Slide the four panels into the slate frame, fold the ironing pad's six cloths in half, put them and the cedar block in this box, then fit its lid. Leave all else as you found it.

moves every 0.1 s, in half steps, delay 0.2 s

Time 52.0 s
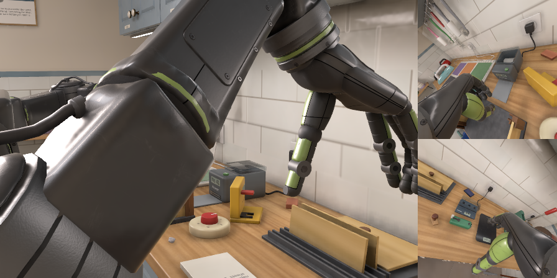C510 R535527349500600500598500521096t515488623i521606624m504606625r487607622l472604602e478522290 L488559520508599509471511405018t515469624i521437626m504437626r487436621l472434609e407518527

L567496439500526500500
L568496441500526500500i500501500m500501500e554490473
L567496439500526498500
L567494439500524498500t500499500
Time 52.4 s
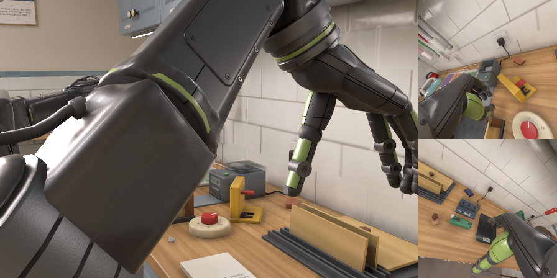C510 R535527349500600500598500521096t515488623i521606624m504606625r487607622l472604602e478522290 L502559507509599507455510411017t515469624i521437626m504437626r487437621l472435609e420517522

L567496439500524498500
L568496441500526498500r500501500
L568496441500526498500e550498460
L566496441500524498500m500501500l500501500e550496456
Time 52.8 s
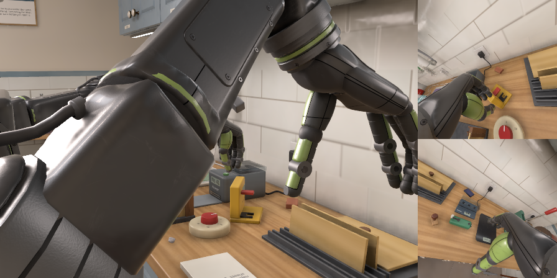C510 R535527349500600500598500521096t515488623i521606624m504606625r487607622l472604602e478522290 L519558492511599505437510423016t515468624i521438626m504438625r487437621l472435609e432517514

L567496439500524498500e549498452
L567496439500526498500
L568496441500526498500
L568498441500524498500t500499500i500501500
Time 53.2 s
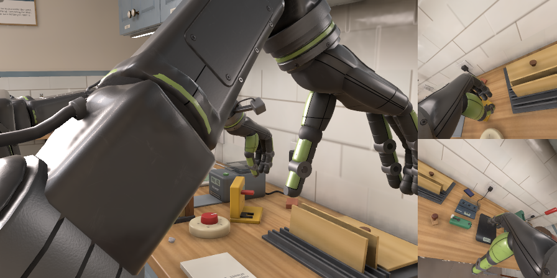C510 R535527349500600500598500521096t515488623i521606624m504606625r487607622l472604602e478522290 L533558480511599503425510434015t515468624i521438626m504438625r487438621l472436609e442516504

L568504443500522498500
L566514445500520498500
L565526449500516498500
L560538454502514498500
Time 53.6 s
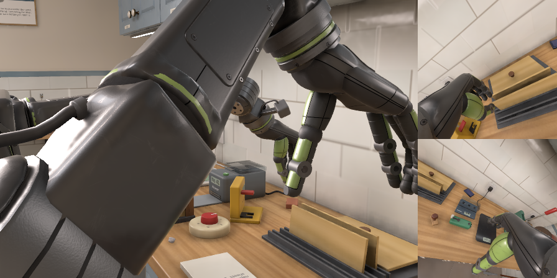C510 R535527349500600500598500521096t515488623i521606624m504606625r487607622l472604602e478522290 L548559467512599501415510448014t515468624i521439626m504438625r487438621l472436609e452519490

L540544469502510498500
L520550483e514526463
L506542497e507516481
L498528500
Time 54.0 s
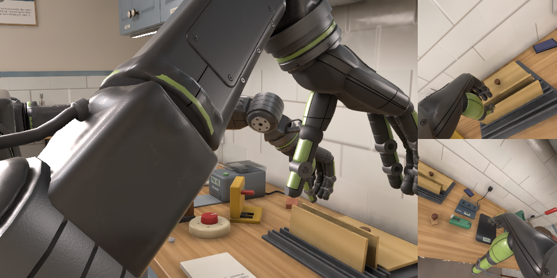C510 R535527349500600500598500521096t515488623i521606624m504606625r487607622l472604602e478522290 L558569459512599501412511455014t515467624i521439626m504439625r487438621l472436609e458525477

L496514501
hold
hold
hold
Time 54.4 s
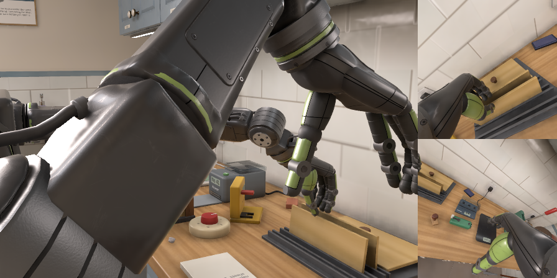C510 R535527349500600500598500521096t515488623i521606624m504606625r487607622l472604602e478522290 L559573459512599501412511454014t515467624i521439626m504439625r487438621l472436609e458527477

hold
hold
L494498503
L493498505
hold
